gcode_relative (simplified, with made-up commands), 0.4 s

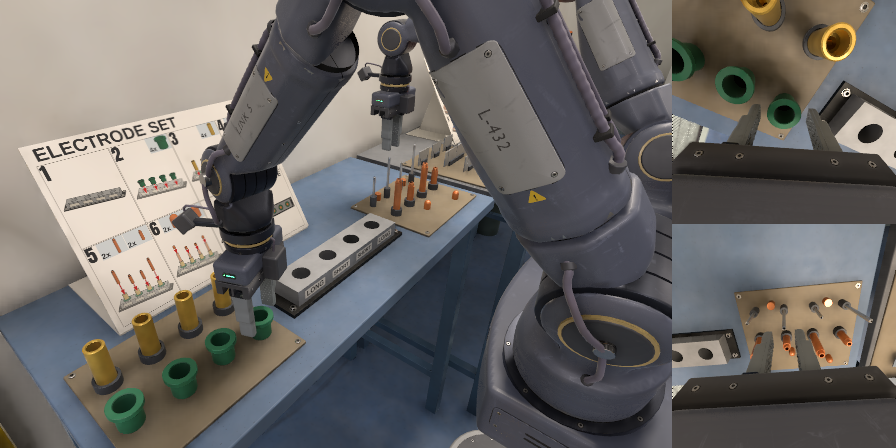R 549 -206 142, 0 0 -100, 0 -100 0, 26. L 442 304 43, 0 0 -100, 39 -92 0, 56. Base. Camera 73 574 448, 55 -67 -50, -77 -64 0

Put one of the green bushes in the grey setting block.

T2 G91 G1 X0.0 Y0.0 Z0.0 A0.0 B0.0 C0.0 S26.2
